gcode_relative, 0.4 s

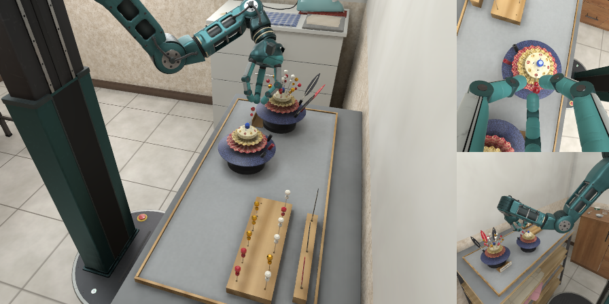R 465 131 203, -3 -57 -82, -97 23 -12, 21, tips 0 -19 152, 16 9 152, -16 9 152. Base. Camera 638 -674 675, -24 74 -63, 95 30 -1

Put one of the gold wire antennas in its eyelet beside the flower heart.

G91 G1 X36.3 Y-78.5 Z7.2 A10.8 B3.3 C-4.1 S21.1
